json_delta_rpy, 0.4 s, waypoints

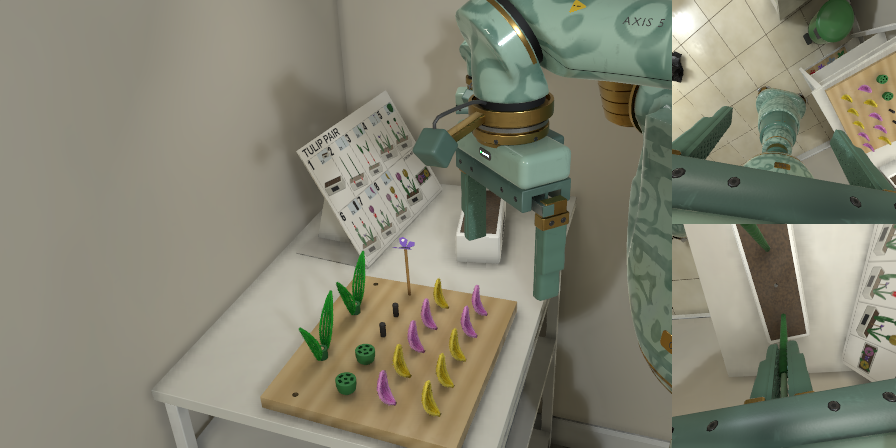R 6 -733 217, -2 -1 -100, 82 -57 -1, 9. L 445 64 471, 0 0 -100, 0 -100 0, 110. Base. Camera 756 550 817, -26 -85 -47, -94 34 -10

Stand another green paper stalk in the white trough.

{"right": {"position": {"x": -0.1, "y": -0.3, "z": -10.2}, "rotation": {"roll": -0.1, "pitch": -0.1, "yaw": 0.0}, "grip": 0.00}, "left": {"position": {"x": 0.2, "y": 0.1, "z": -0.1}}, "base": {"forward": 0.1, "left": 0.0, "turn_left": 0.0}}
